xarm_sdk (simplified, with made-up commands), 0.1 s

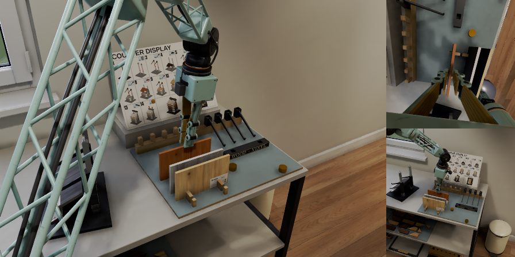R 557 -593 149, 0 12 -99, -100 0 0, 17. Base. Camera -311 -94 809, 73 -44 -53, -50 -86 2
arm.set_servo_cartesian([556.6, -593.2, 148.7, 179.9, 7.1, -90.0])
arm.set_gripper_position(82)
base.move(0.0, 0.0, 0.0)

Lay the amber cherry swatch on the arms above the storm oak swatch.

arm.set_servo_cartesian([556.1, -590.0, 127.9, 180.5, 7.1, -90.0])
base.move(0.0, 0.1, 0.0)
